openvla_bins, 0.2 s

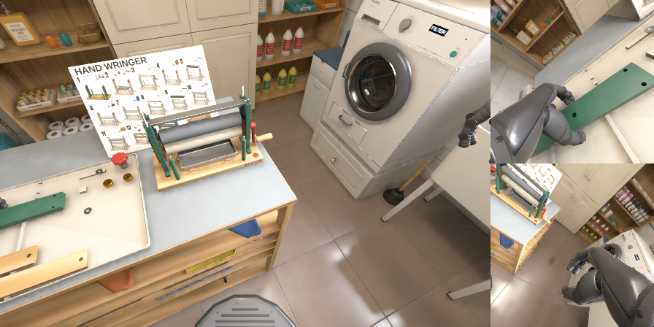R 405 -25 374, 0 64 77, -35 -72 60, 33, tips 15 23 125, 24 70 126, 6 71 126, -10 40 66, -21 39 60. L -689 151 610, 0 64 77, 39 71 -59, 68, tips 15 -5 125, 23 -88 126, 6 -89 125, -10 -40 66, -21 -39 60. Base. Head 0 50. Camera 1438, 0 -64 -77

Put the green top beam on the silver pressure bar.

128 128 128 128 128 128 88 128 128 128 128 128 128 128 128 128 128 128 128 128 128 128 127 130 131 128 128 128 181 128 128 128 128 128 128 128 128 128 128 128 128 128 128 128 128 128 128 128 128
